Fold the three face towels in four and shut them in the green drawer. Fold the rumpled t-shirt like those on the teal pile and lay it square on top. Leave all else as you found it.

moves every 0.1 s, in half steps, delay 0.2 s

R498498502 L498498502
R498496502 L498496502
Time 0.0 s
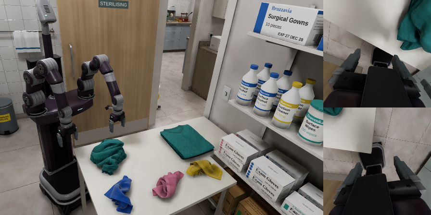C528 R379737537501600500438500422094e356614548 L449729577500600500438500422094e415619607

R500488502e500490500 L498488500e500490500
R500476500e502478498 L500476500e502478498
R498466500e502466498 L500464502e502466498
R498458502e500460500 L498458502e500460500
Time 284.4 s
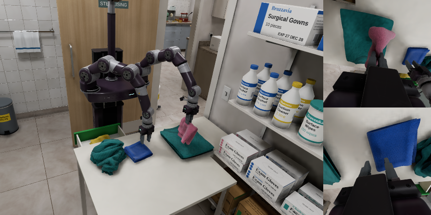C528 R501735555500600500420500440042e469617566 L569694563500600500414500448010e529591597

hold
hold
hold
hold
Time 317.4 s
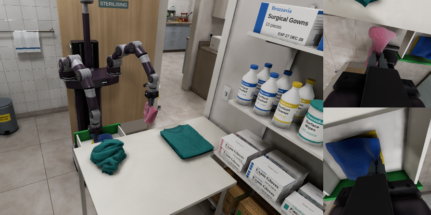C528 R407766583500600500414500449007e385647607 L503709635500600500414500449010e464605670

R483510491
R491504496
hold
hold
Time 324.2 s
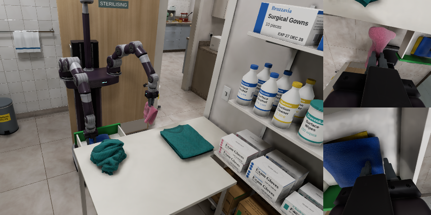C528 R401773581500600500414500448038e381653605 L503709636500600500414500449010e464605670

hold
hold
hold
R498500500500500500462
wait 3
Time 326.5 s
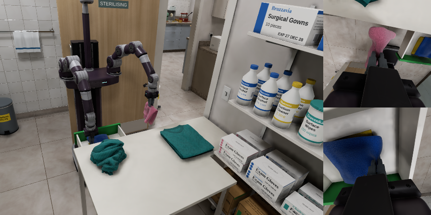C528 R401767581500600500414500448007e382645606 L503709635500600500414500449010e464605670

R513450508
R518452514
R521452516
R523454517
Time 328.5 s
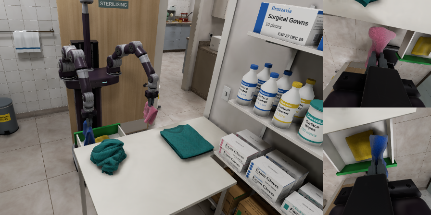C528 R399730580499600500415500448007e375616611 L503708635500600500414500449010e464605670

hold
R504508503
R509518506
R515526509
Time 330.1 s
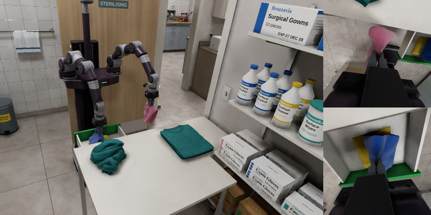C528 R416752589500600499414499448007e389635614 L503709635500600500414500449010e464605670

R534530523
R532530522
R533528520
R531526520
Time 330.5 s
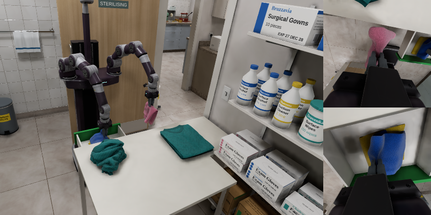C528 R425760595500600500414499448007e395645618 L503709636500600500414500449010e464605670

R527524519
R522518514
R514512511
R507506505
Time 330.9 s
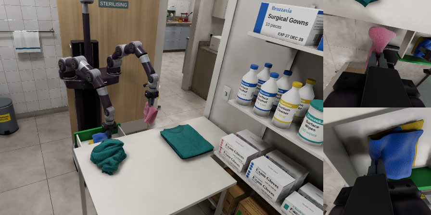C528 R432766599500600500414500448007e399652621 L503709636500600500414500449010e464605670

hold
hold
hold
hold
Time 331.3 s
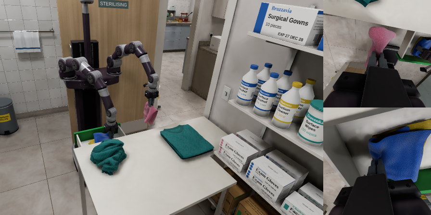C528 R434768600500600500415500448007e399654622 L503709636500600500414500449010e464605670

hold
R496498499
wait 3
R498498502500500500540
R498498502500500500540
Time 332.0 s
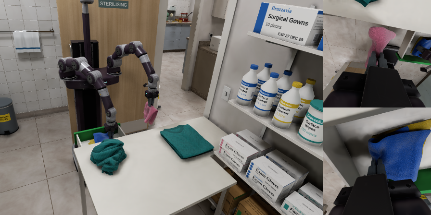C528 R433768600500600500414500448007e399654622 L503709636500600500414500449010e464605670

R498498500500500498533
R498498500
R498498502500500500500
R498498502
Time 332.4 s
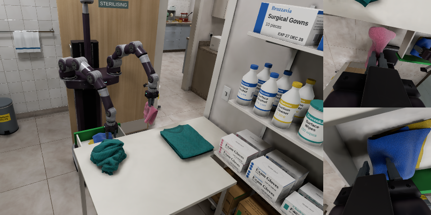C528 R433768600501600500414500448050e399653622 L503709636500600500414500449010e464605670

hold
hold
hold
R498488502500500500540
R498476502500500500540
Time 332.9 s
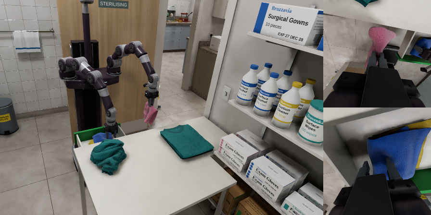C528 R433768600500600500415500448050e399654622 L503709636500600500414500449010e464605670

R500466502500500500526
R499460504
R497456504
R497450504
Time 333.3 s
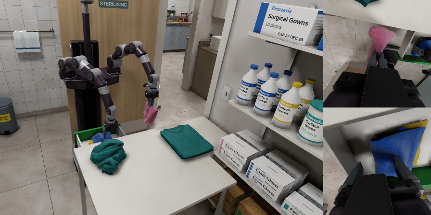C528 R434761600500600500415500448094e399647622 L503709636500600500414500449010e464605670

R494440501
R486430499
R471420494
R455412490
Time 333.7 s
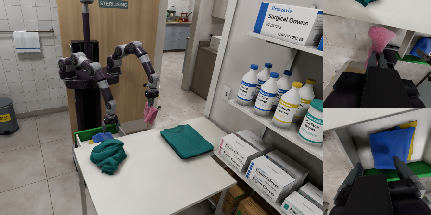C528 R433751600500600499415500448094e398639623 L503709636500600500414500449010e464605670

R446424484
R441442477
R435458469
R426470462
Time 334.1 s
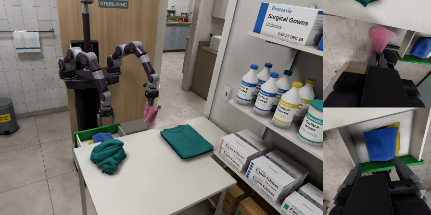C528 R422733597501600499415500448094e389619622 L503708636500600500414500449010e464605670

R419476456
R419478456
R433484465
R451490477
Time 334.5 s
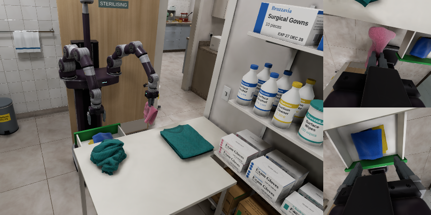C528 R406727588501600500415500448094e378612617 L503709635500600500414500449010e464605670

R474494489
hold
R498498500
hold
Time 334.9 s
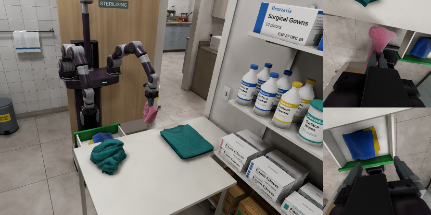C528 R400726584500600500415500448094e374611615 L503708635500600500414500449010e464605670

hold
R489500496502492498500
R478500490505482497500
R468502484505474497500
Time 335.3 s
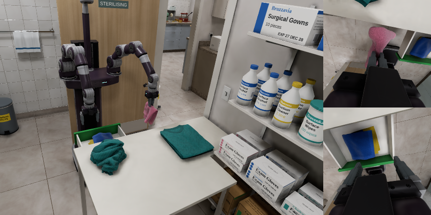C528 R399726584500600500415500447094e375611615 L503709635500600500414500449010e464605670

R461502480505468495500
R457502480505464495500
R457502480505464495500
R457502480507464495500
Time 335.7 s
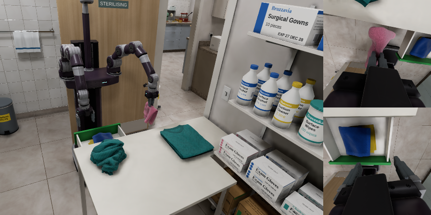C528 R391727580503600505431505428094e368611610 L503709635500600500414500449010e464605670

R457502480507464495500
R459504480505464497500
R463504483505464497500
R465506481503466494500
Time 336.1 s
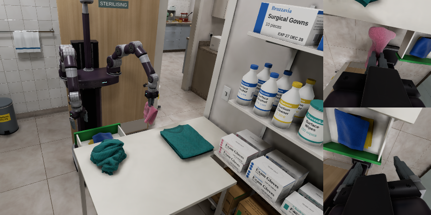C528 R383727575505599510450511414094e364613606 L503708635500600500414500449010e464605670

R467508482502468490500
R469512482499468486500
R470516484497468483500
R474522485495468483500
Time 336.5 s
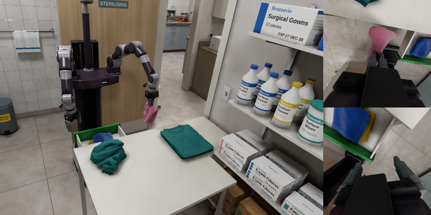C528 R376729571507599514474515405094e358616602 L503708635500600500414500449010e464605670

R475528483495468481500
R477532483495470481500
R476536485495468481500
R476538487495468481500
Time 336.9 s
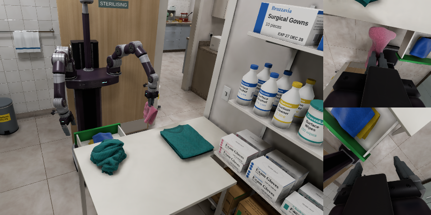C528 R370736567519597514503514401094e350623597 L503708635500600500414500449010e464605670

R476538487495470481500
R478540488495470481500
R478540488495468483500
R478538488495468483500
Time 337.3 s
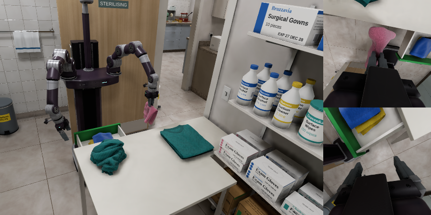C528 R365745563529594518528509405094e343634593 L503708635500600500414500449010e464605670

R478534486495472483500
R481526490497478485500
R485518493498484489500
R493508497497492495500
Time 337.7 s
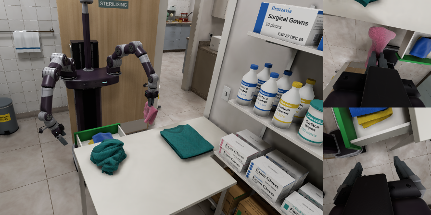C528 R361752561535591522547503412094e338643590 L503708635500600500414500449010e464605670

hold
hold
hold
R500498502500500500500
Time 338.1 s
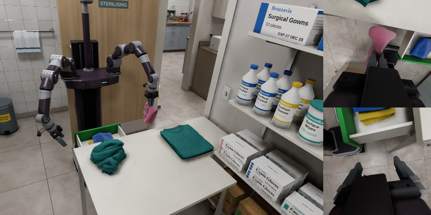C528 R359754560537590523552500415094e336647589 L503708635500600500414500449010e464605670

hold
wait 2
R500496502
R503486505497500504500
R507474505497500506500
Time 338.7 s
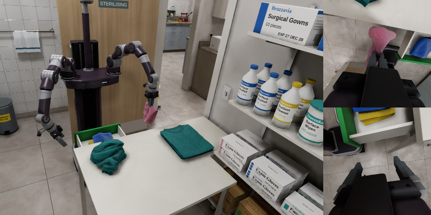C528 R359754560537590523552500415094e336647589 L503708635500600500414500449010e464605670

R510462510497500507500
R510454510494500511500
R508458510494500509500
R507472507497500506500
